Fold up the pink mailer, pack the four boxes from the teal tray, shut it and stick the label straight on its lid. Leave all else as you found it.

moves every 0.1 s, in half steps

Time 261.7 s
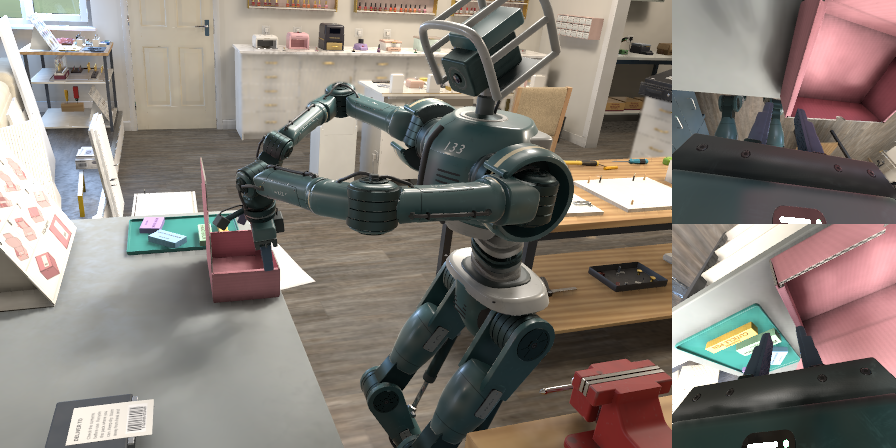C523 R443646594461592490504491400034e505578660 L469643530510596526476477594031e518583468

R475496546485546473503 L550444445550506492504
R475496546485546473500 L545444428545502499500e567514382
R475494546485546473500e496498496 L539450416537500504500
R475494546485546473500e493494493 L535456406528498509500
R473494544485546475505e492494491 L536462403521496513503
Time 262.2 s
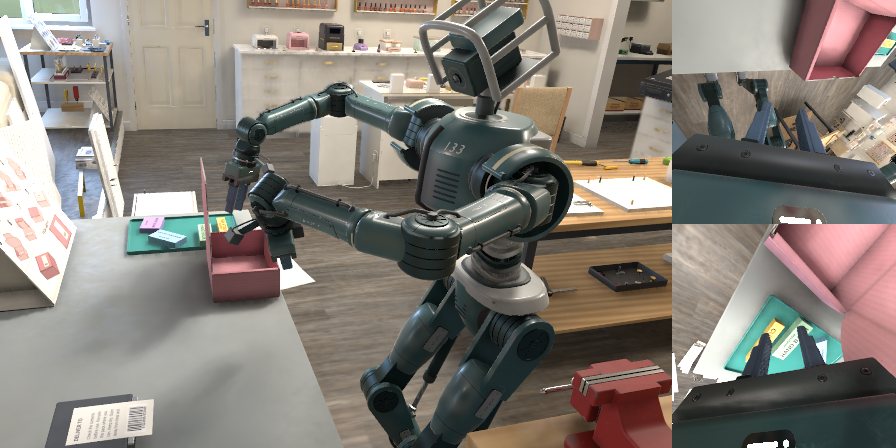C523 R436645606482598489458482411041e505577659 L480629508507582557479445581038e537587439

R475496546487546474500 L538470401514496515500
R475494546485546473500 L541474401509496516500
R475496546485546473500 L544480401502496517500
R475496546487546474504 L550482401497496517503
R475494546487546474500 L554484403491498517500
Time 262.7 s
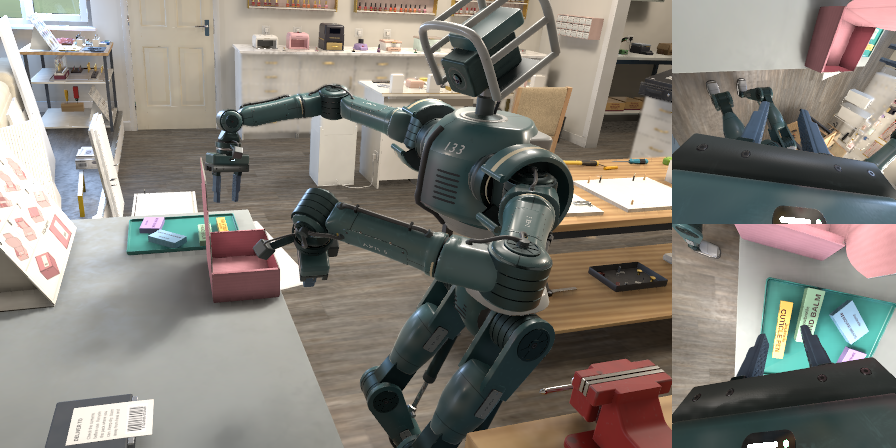C523 R430643618500598479420487441046e501579655 L493623481492579561485439578041e564588421

R475496546487546474500 L560484406487500518500
R474496549485546473500 L565486409480500519500
R477496543485542475500 L569486413474502516503
R485498528492528486500 L573488420467506515500
L576490426461510514500
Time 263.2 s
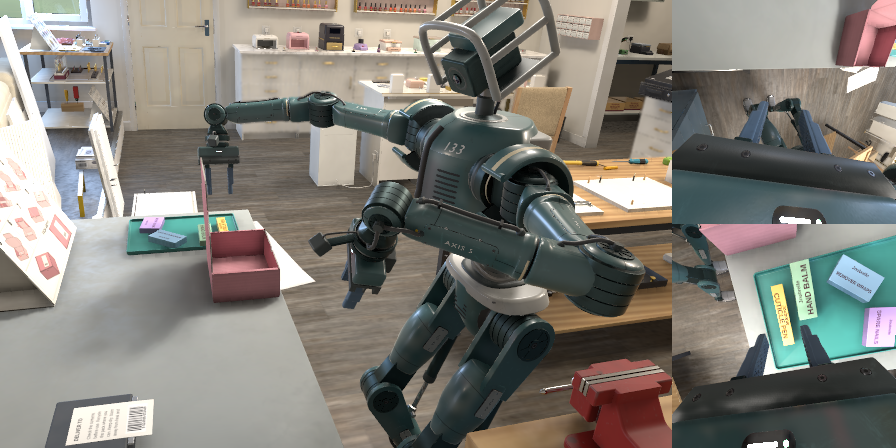C523 R424642628510594467404500472046e494582647 L511619458479589541497458590044e592585416

L578492435456514511500
L574494444456516509500
L545498469472510505500
L514500489
hold
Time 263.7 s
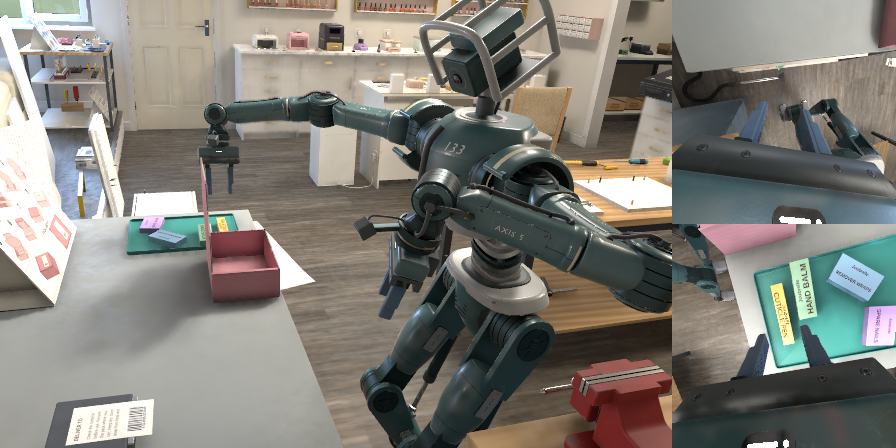C523 R424642628509594467404500472046e494582647 L524618448476595519506482598044e607584418

hold
hold
R502534493500500500497 Le493514498
R505570485
R506582480
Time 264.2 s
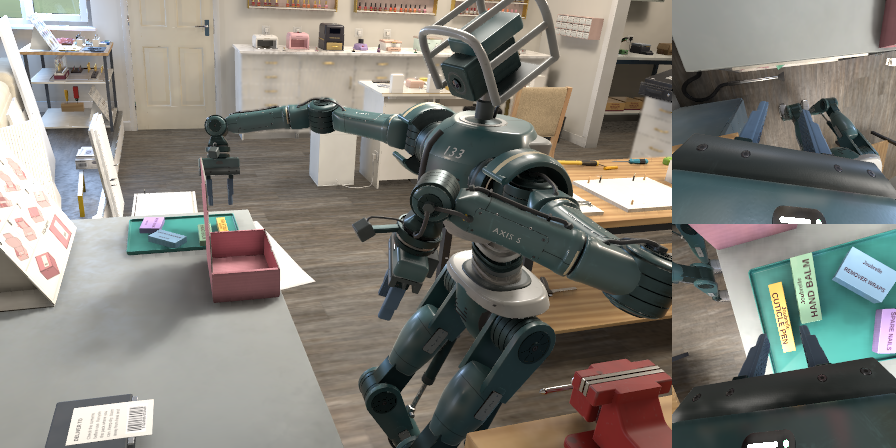C523 R425652626510594467404500472043e494587647 L524618448476595520506481598044e607586418

R505572482500500500497
R503558483
R502546484 L500500500
R503540486
R507542487
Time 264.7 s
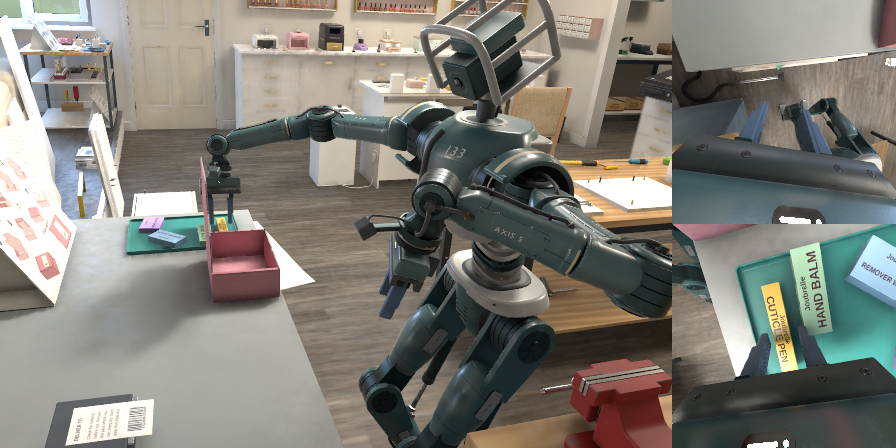C523 R425662622507594467404497473039e493593646 L524618448476595520506481598044e606586418

R507544487
R509544489502496493497
hold
R512542492503496489497
hold
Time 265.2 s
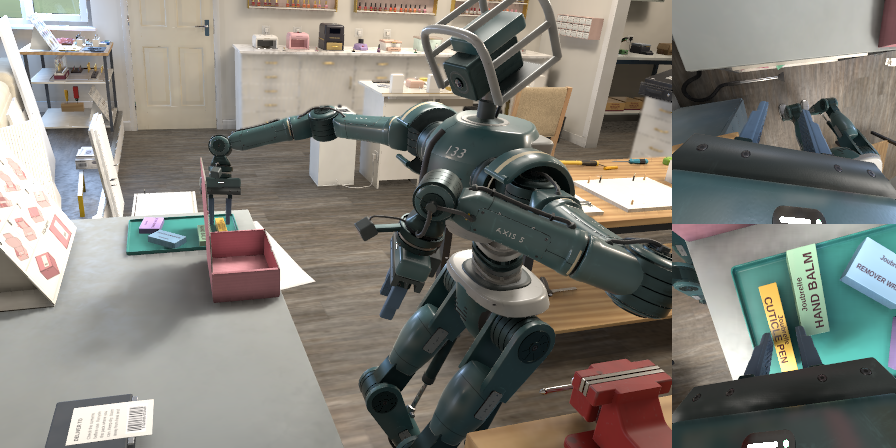C523 R424663622504594466404494474033e494593647 L524618448476595520506481598044e607586418

R514542492502496487497
hold
R516542493502494487497
hold
R514542492503496486497
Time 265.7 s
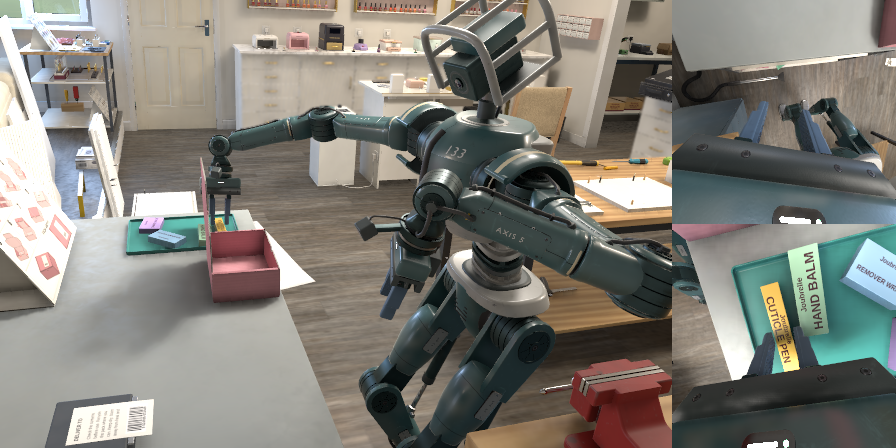C523 R425663622504594466404495473024e494593647 L524618448476595520506481598044e606586418

hold
R503520494502498493497
hold
hold
hold
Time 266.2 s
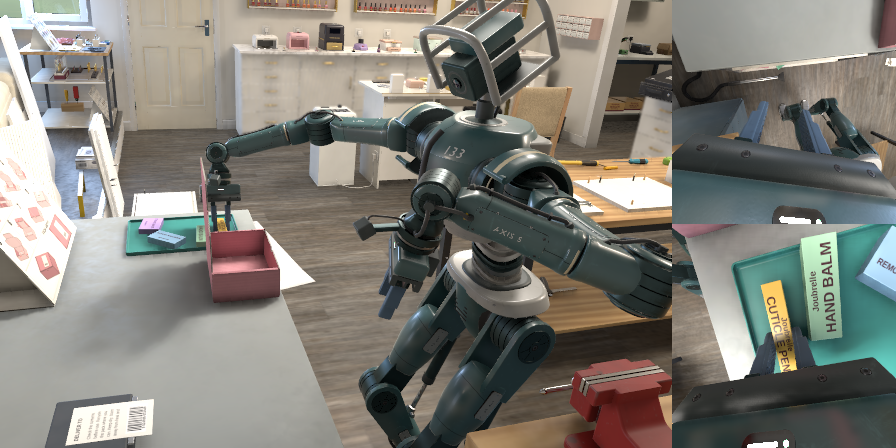C523 R426667620509594467404500472023e493595644 L524618448476595520506481598044e606586418

hold
R501476501e504478507
R504446499500502500500
R520422481499516501500
R544416462500528500500
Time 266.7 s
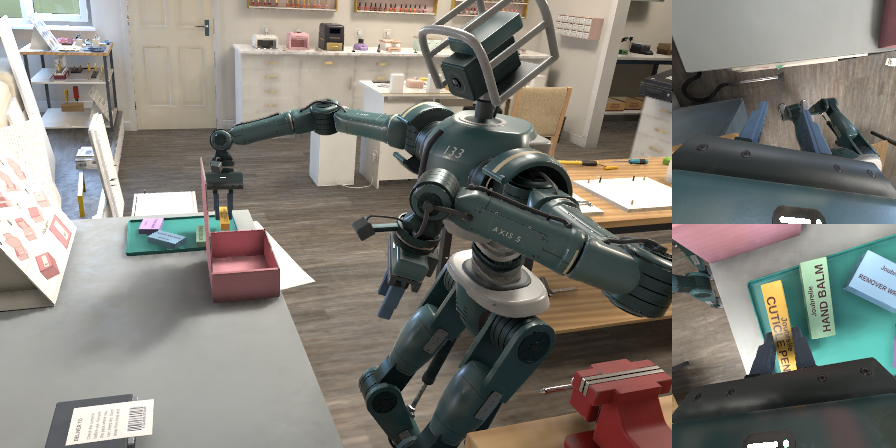C523 R429655618507594467402500479023e496588650 L524618448476595520506481598044e606586418

R555416445499538499500
R560420433499544499500
R559426423499550499500e545468540
R558432415499552499500e532472525
R555442410499554499500e515476510
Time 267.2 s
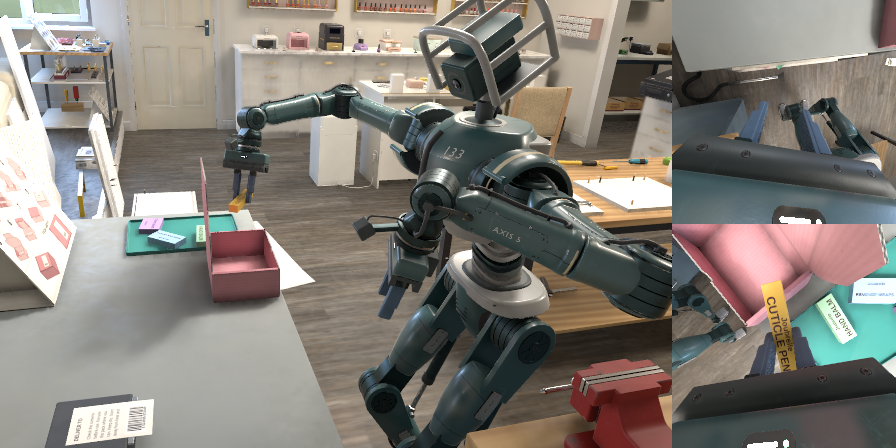C523 R445635598491594468403499523023e508579663 L524618448476595520506481598044e606586418

R552454407497556497500e500478497
R547468401497558497500e482470478
R541480398497558497500
R536494395499558499500
R529506396499558499500
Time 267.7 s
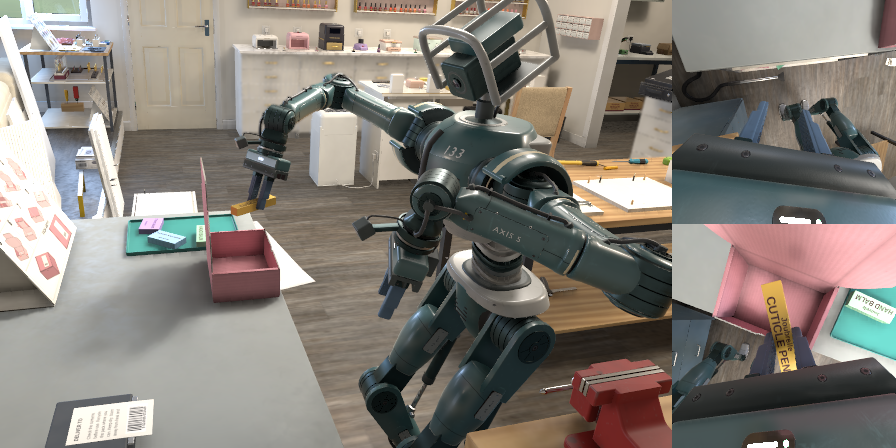C523 R456629571476594476429499570023e502571655 L524618448476595520506481598044e606586418

R520520393497558497500e438468402
R515534390497558497500e437472381
R509548393499556499500e443484372
R504554403499550499500
R500534442497530500500
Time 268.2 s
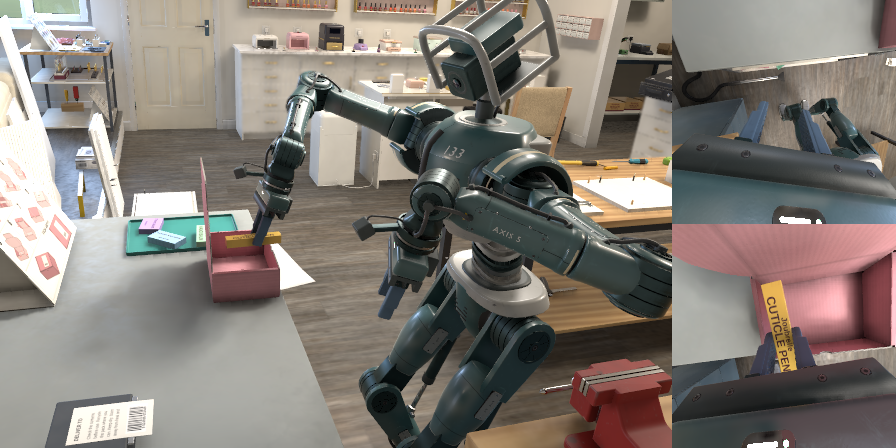C523 R459640544468594490470500595023e487566623 L524618448476595520506481598044e606586418

R499512482499512501500
R499500501
hold
hold
R481520504499502499500
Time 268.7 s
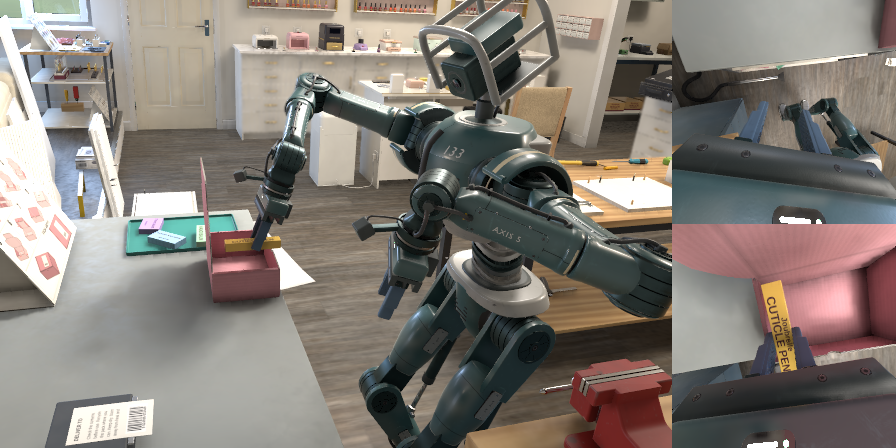C523 R459641543467594490472500596023e486567620 L524618448476595520506481598044e606586418

R466542505499506499500
R472558505
R487562501
R497564500e492528486
R497562500
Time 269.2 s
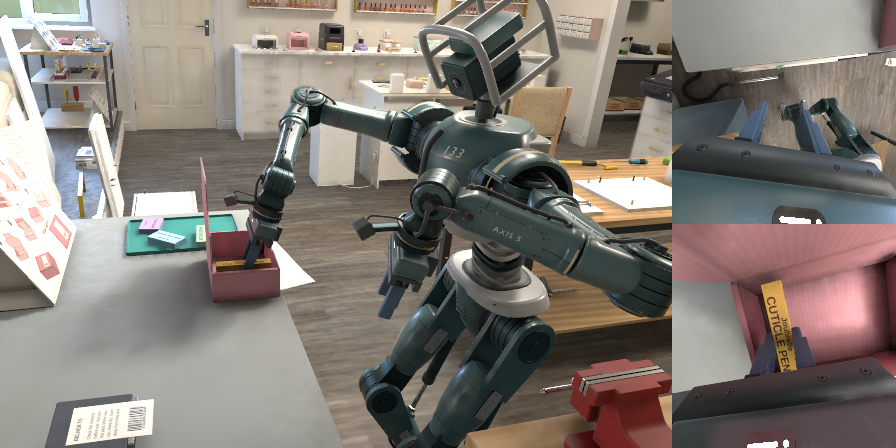C523 R453657544467594491475500597023e483575617 L524618448476595520506481598044e606586418

R500552500
R500538500
R500528500
R500522500
R500512500
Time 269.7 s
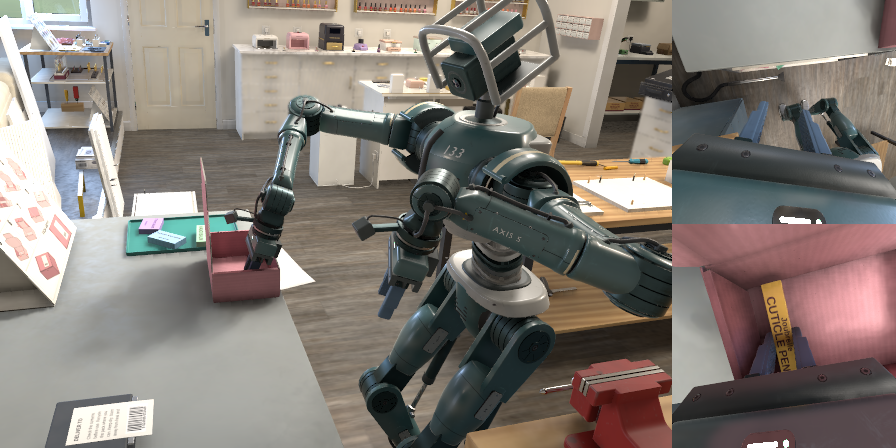C523 R453666544467594491475500597023e482581615 L524618448476595520506481598044e606586418

R500504500500500500513
hold
hold
hold
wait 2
R500458500
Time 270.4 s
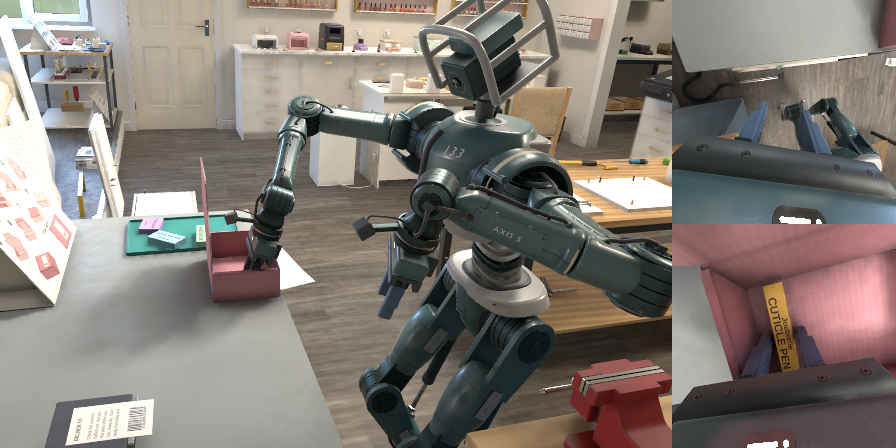C523 R453666544467594491475500597036e482581615 L524618448476595520506481598044e606586418

R500416500e508452512
R500400503501498501500e512442516
R500408508503492500504e515450525
R493430528503476500500
R491452549504458499506
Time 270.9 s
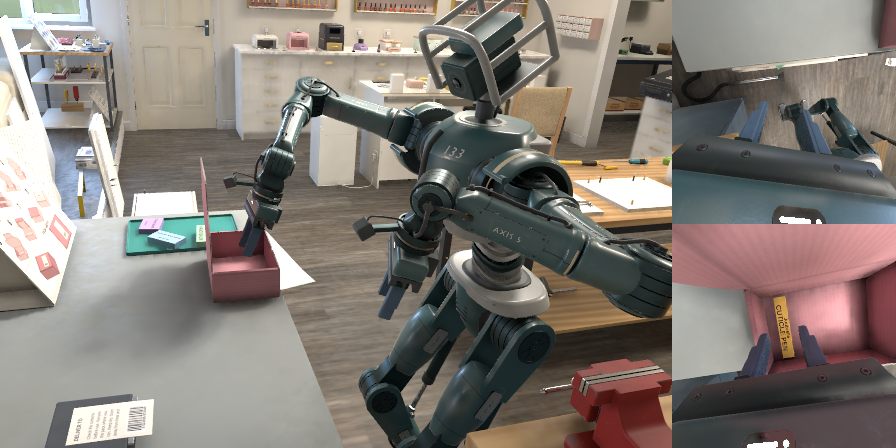C523 R453643546467594489467499594040e486569623 L524618448476595520506481598044e606586418

R491470561504448499500
R490478562506444500504
R488482563506442500500
R490486562507442499505
R489488565507442499500e527508549
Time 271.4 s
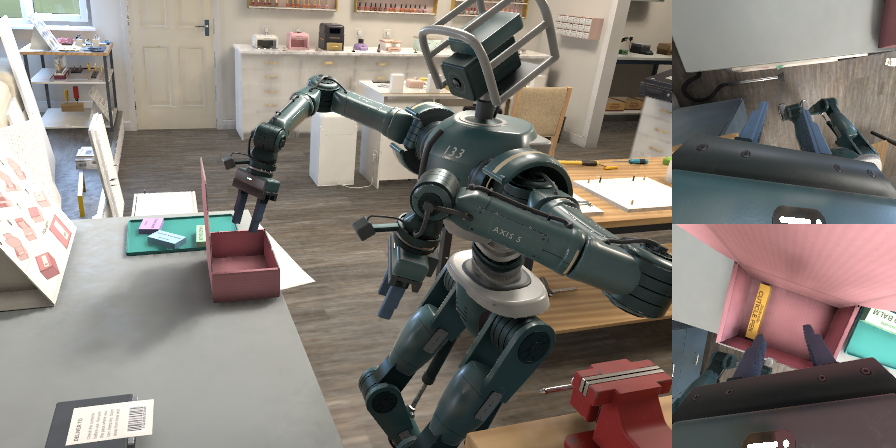C523 R450637563477595479424496565054e493571642 L524618448476595520506481598044e606586418

R488490566508442500504e527508546
R489492565507442502500e524514540
R491496563506442500504e522516535
R491498563507442499500e518516527
R489502565507442499505e514512520
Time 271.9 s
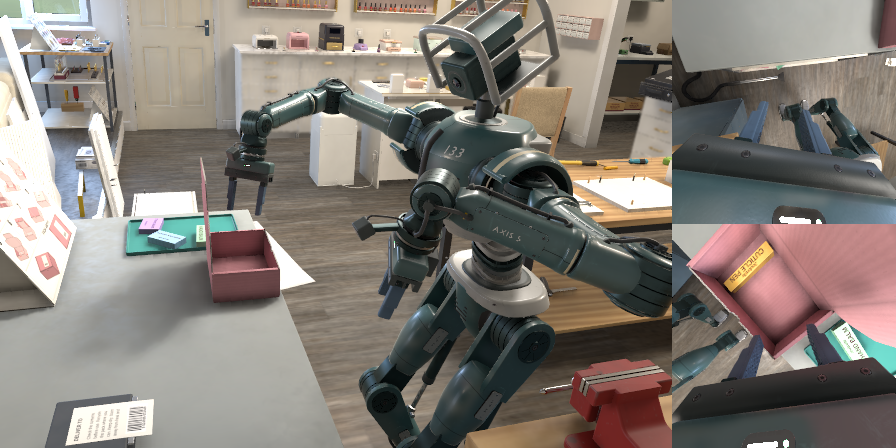C523 R448635581491597476401495516062e500574653 L524618448476595520506481598044e607586418

R488504563506442500500e511508514
R489506565506442500504
R491508563508440500500
R489510565508440500500
R489514565506442500500
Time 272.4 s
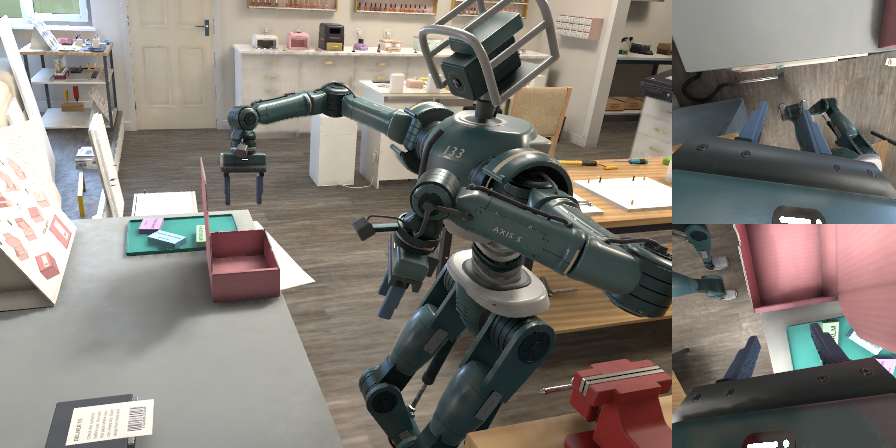C523 R445637598505598480408497462071e502577656 L524618448476595520506481598044e606586418

R489516565506442500500
R491520563507442499500
R491522558507446499500e496504496
R495514535504466502500e497496497
R498504513501488501500e500498500
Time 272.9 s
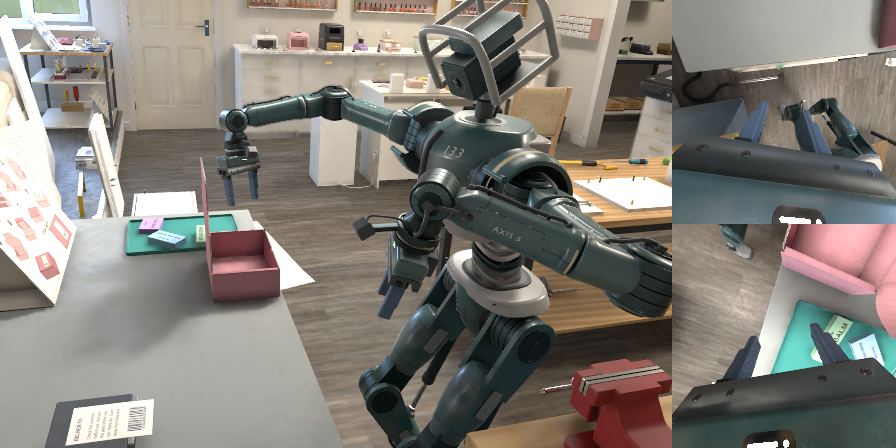C523 R443641613513598488435500424071e501579656 L524618448476595520506481598044e606586418

hold
hold
hold
B500499501
B501495503
B501490506
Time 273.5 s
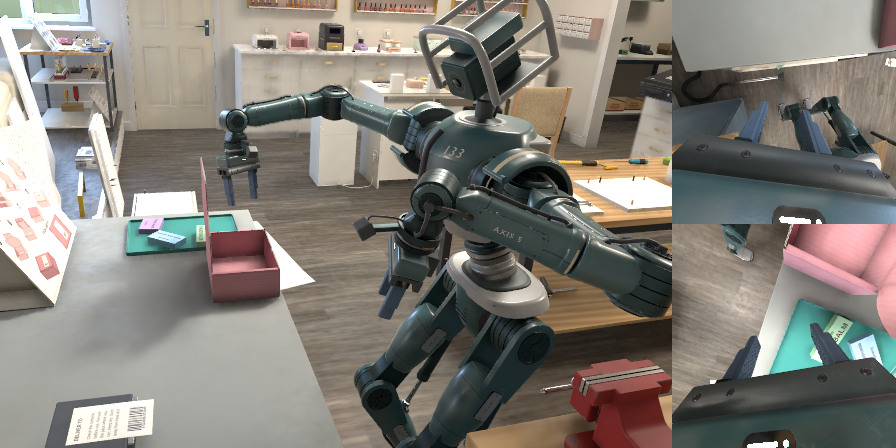C523 R442641614513598489436500423071e501579656 L524618448476595520506481598044e607586419

B502485510
R500500500 B503480513
B503476516
B504473518
B504470520
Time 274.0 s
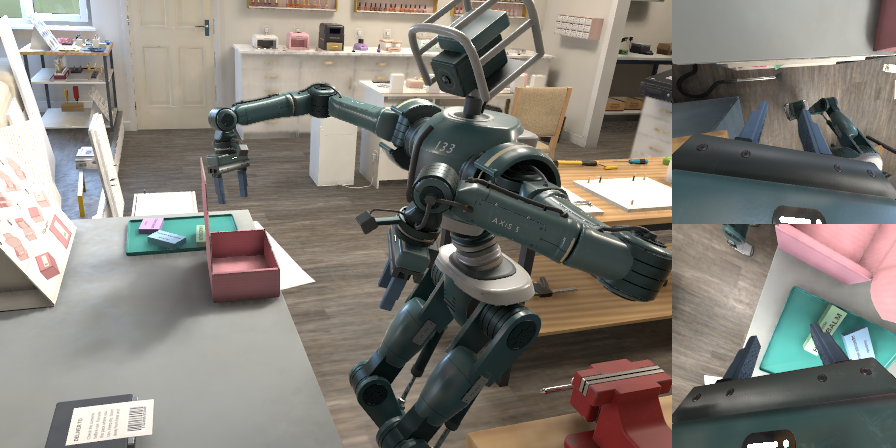C523 R435641616514598489440500420071e491579662 L525618456475595518501481598044e609586430

B505467522
B505465523
B506463524
B505463524
B505464524
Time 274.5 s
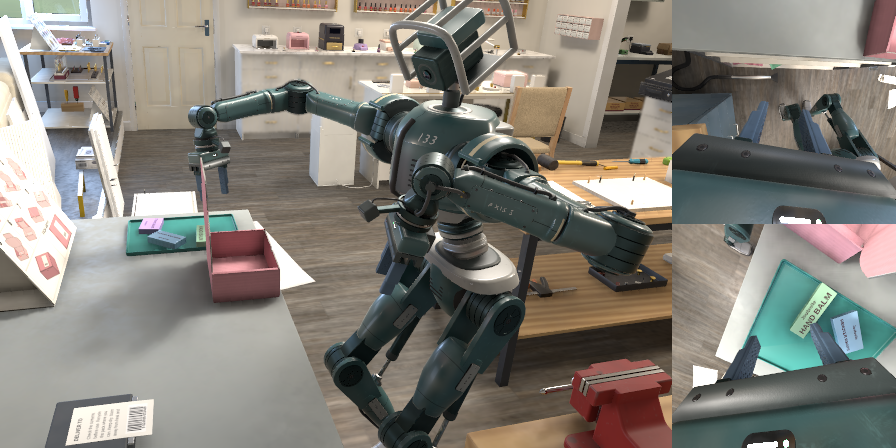C523 R421641620515598491447500415071e473579670 L525618468473595516492481598044e611586450

R500500500 B505465523
B505467522
B505469521
B504472519
B503476516
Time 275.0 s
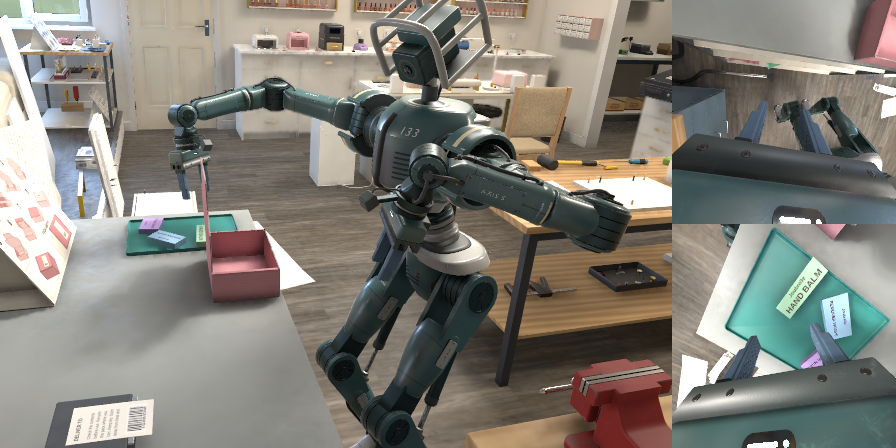C523 R408641623516598492454500411071e456579677 L524618480472595514484481597044e612586469

B503480513
B502484510
B501489507
B501494504
hold
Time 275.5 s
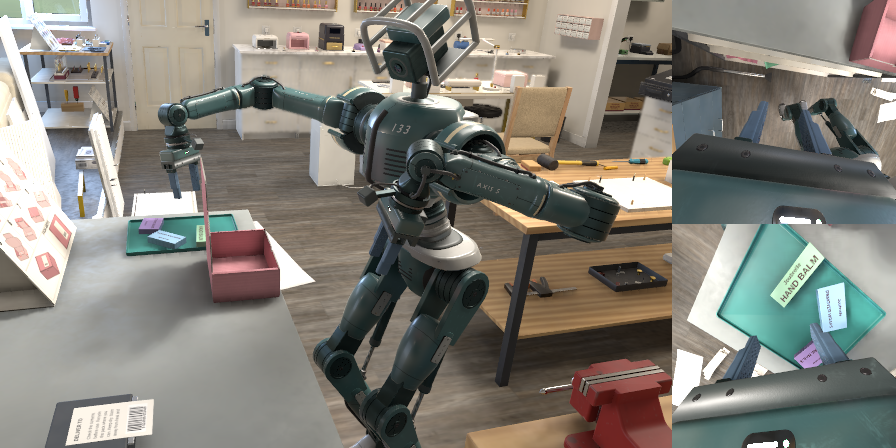C523 R403641623516598492458500409071e448579679 L524618485472595513481482596044e611586477

hold
hold
hold
hold
R474500464
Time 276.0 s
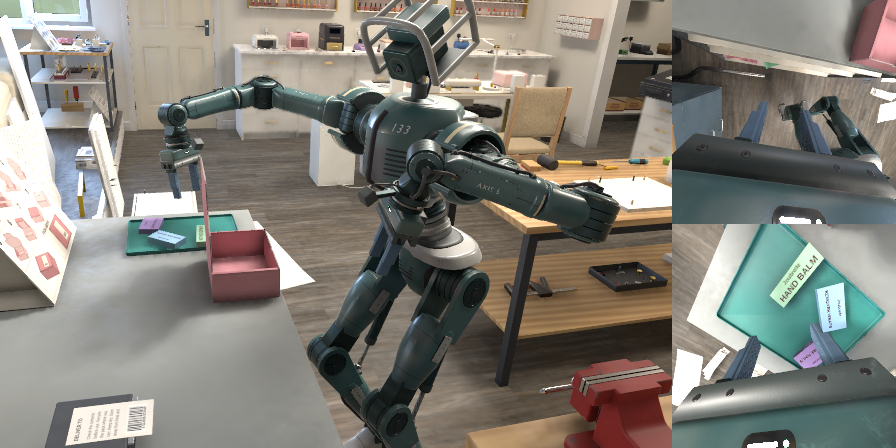C523 R403641623516598492458500409071e448579679 L523618484472595513481481596044e611586477

R448502428
R439504412
R440502419501502501500
R465500451
R489500483
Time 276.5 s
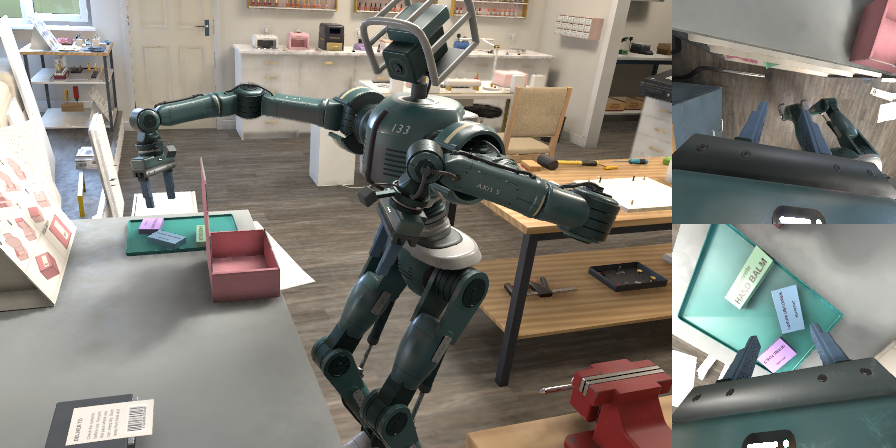C523 R389642604516598493457500410071e440581654 L523618484472595513481481596044e611586477

hold
R499502501
hold
hold
R504534493500498500500e500510497
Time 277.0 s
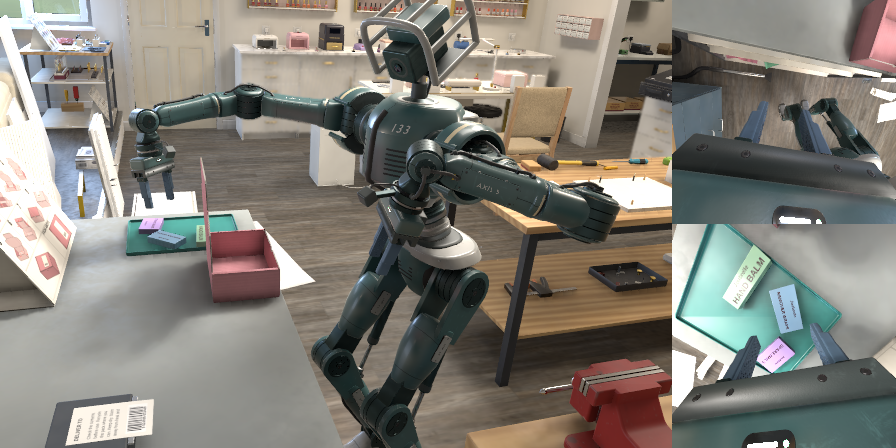C523 R389642604515599493457500410071e440581654 L523618484472595513481481596044e611586477

R507566487500496500497e498520489
R509578483
R508570485500498500500
R507558490
R506546495
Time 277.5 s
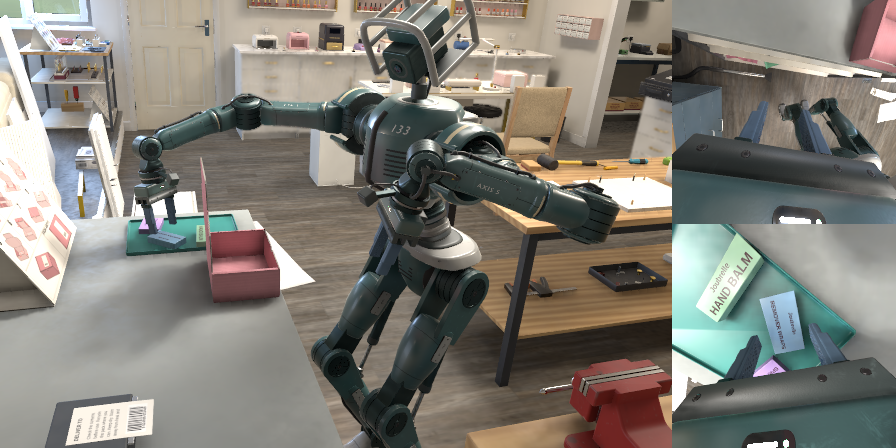C523 R391660601516599493459500409068e440588651 L523618484472595513481481596044e611586477

R507540496
R506536497
R503522497
hold
R500500500
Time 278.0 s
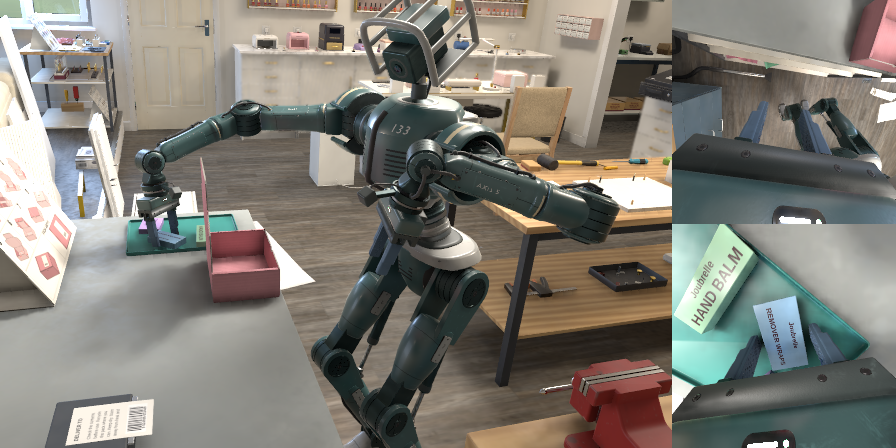C523 R392667600516599493459500409068e440592650 L523618484472595513481481596044e611586477

R500500503500500500497
hold
R500500500500500500497
hold
R500500500500500500497
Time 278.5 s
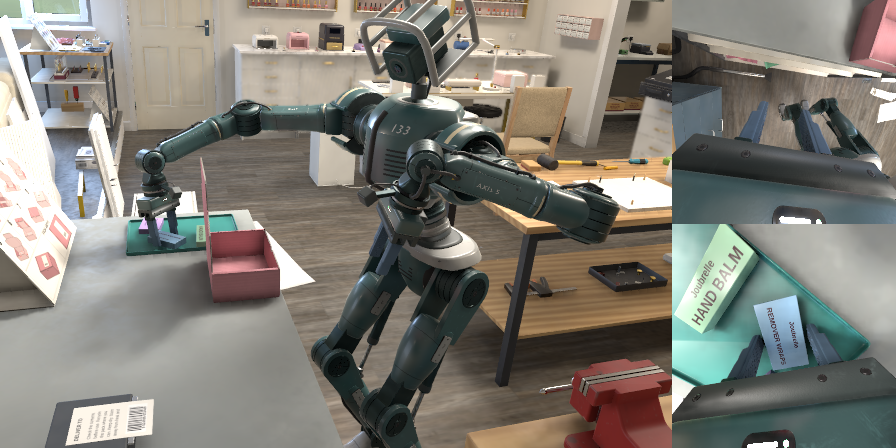C523 R392667600516599493459500409062e440592650 L523618484472595513481481596044e611586477

R500500500
R500500500500500500497
hold
R500500500500500500497
hold
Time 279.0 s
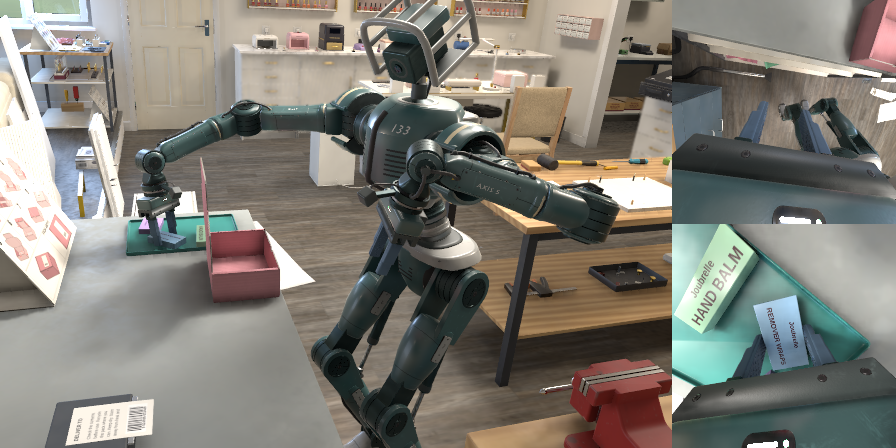C523 R392667600516599493459500409053e440592650 L523618484472595513481481596044e611586477

R500500500500500500497
hold
R500500500500500500497
hold
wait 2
R500472500
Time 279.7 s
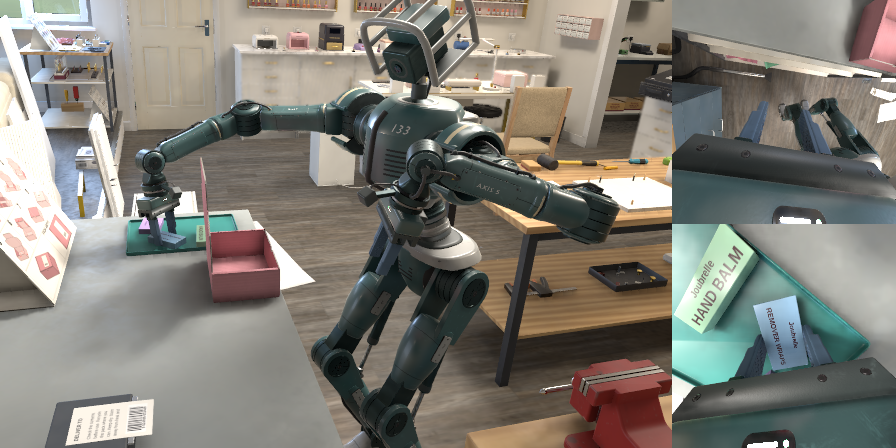C523 R392667601516599493459500409049e440592650 L523618484472595513481481596044e611586477

R506446503500502500500e499464517
R528436518501512501500
R554442537506524500500
R572446550507534499500
R583446551508540500500
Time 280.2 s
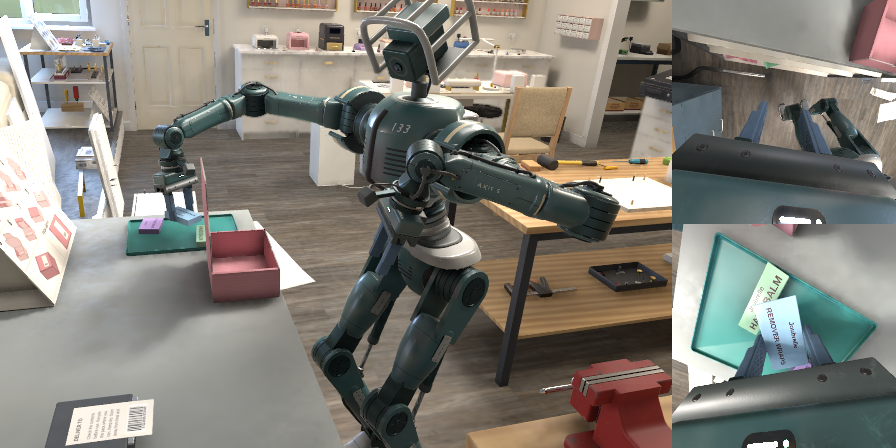C523 R405651609513599494442503419049e443582666 L523618485472595513481481596044e611586477

R591446547507546502500
R591448541507552502500e543478583
R587452534510554502500e539480565
R585456527510554502500
R580462518506554503500
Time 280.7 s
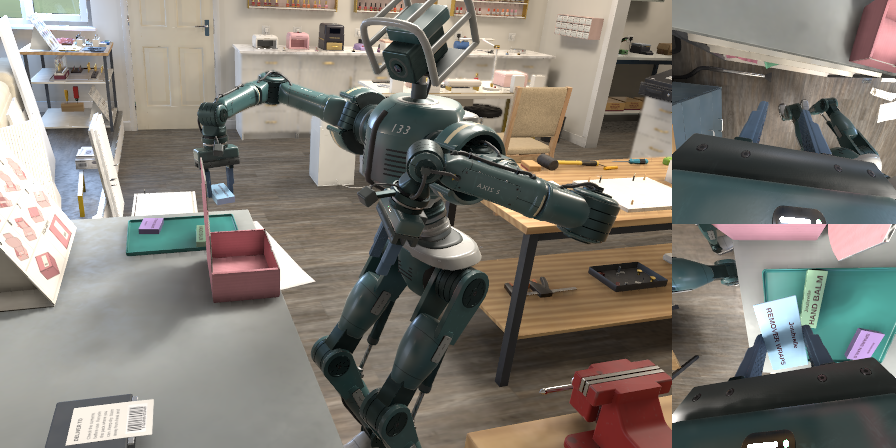C523 R428638618507600497410505456049e454577688 L524618484472595513481481596044e611586477

R573466511504554504500
R568470502506554503500
R562474493503554503500
R556480483501554504500
R552484476501556504500e493478487
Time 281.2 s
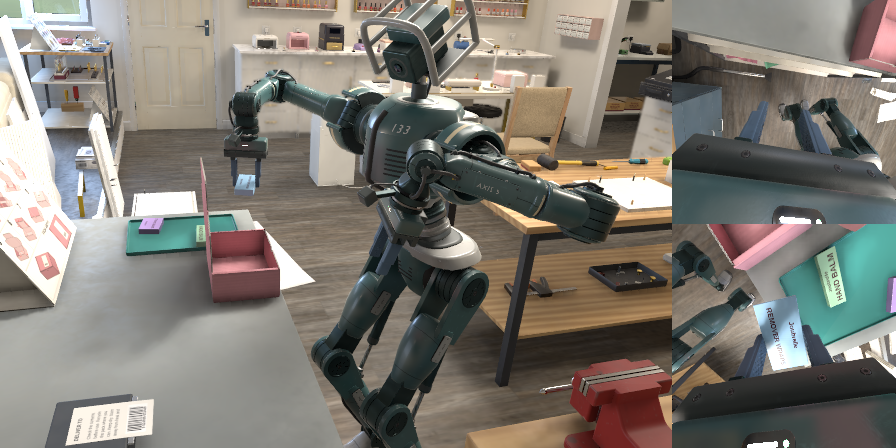C523 R445631617500600498400500505049e458576693 L523618485472595513481481596044e611586477

R546490465501556504500
R540494457498554504500
R534500449496554504500
R529504440496554504500
R525510430496554504500
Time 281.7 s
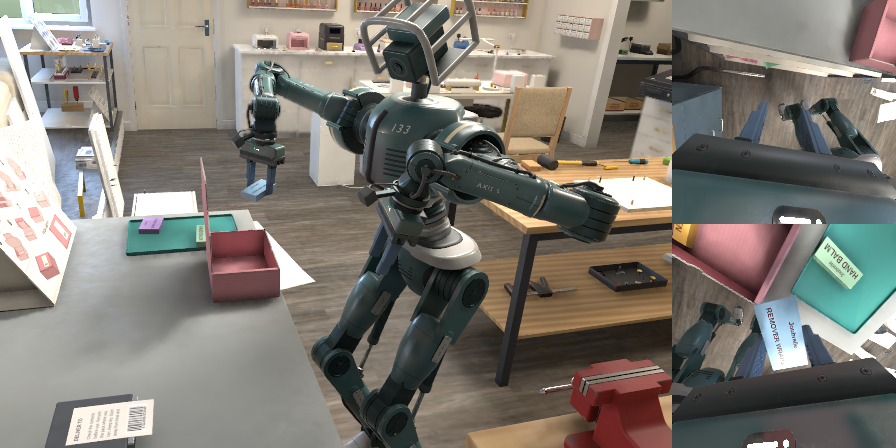C523 R455630603493600498416495553049e451569681 L523618485472595513481482596044e611586477

R519514421494556505500e469466411
R513518414493556504500e472470400
R506522407491554505500e476480393
R502528400490552504500e481492389
R495530395490552504500
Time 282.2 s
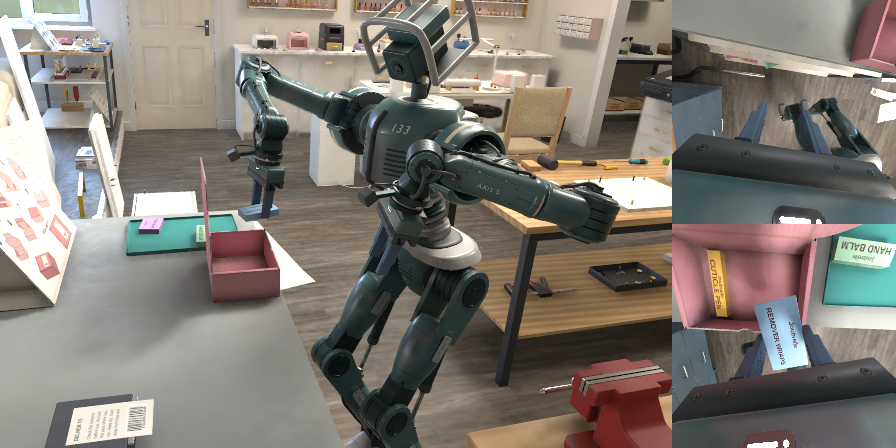C523 R457636578486599497452496588049e444563653 L523618484472595513481482596044e611586477

R489534392491548503500
R485534399491540503500
R491522437493524501500
R495508477
hold
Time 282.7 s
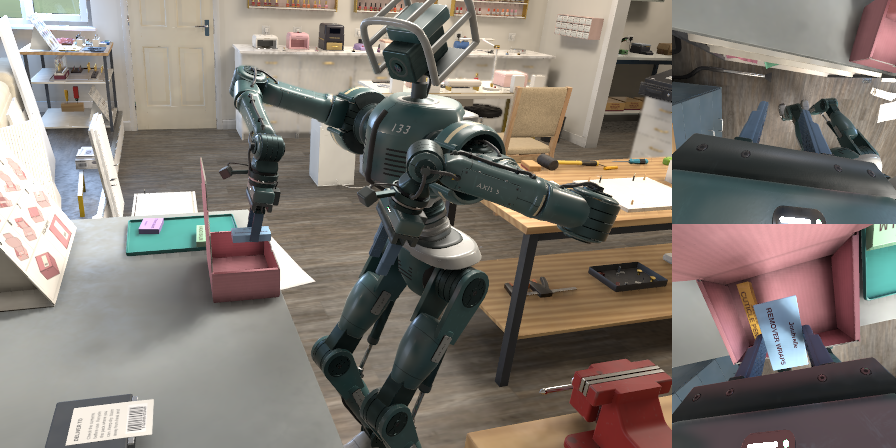C523 R455642561483599496475500597049e443566632 L523618485472595513481481596044e611586477

hold
hold
hold
R480512491
R464528479
R471546484500502500500e498522480
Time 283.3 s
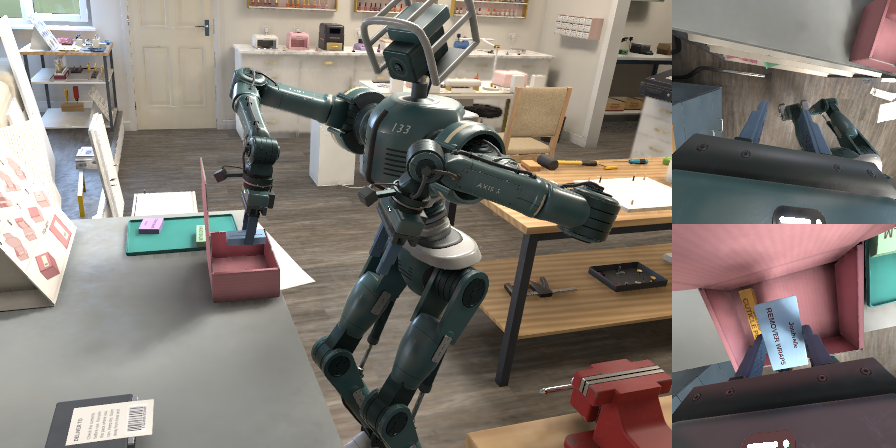C523 R451645559484599495475500597049e443568631 L524618485472595513481481596044e611586477

R486558494e498524483
R496564498
R497564500
R500552500
R500538500
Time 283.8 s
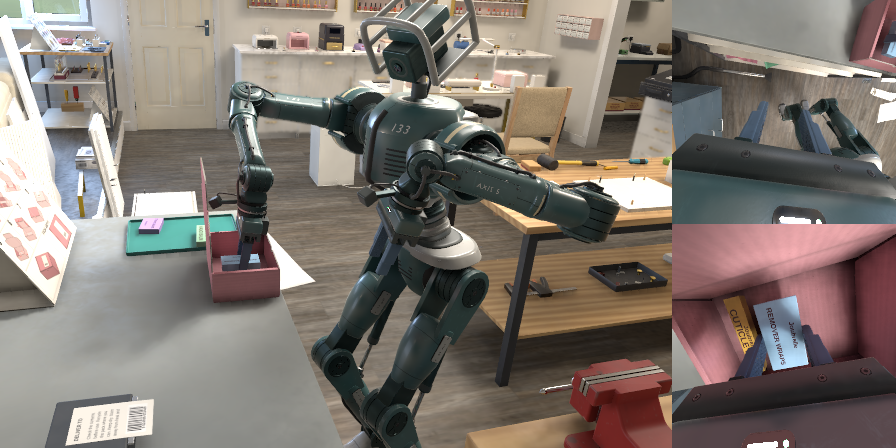C523 R449661558483598496476500597049e442576627 L523618484472595513481481596044e611586477

R500528500
R500522500
R500512500
R500502500500500500513
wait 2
R500500500
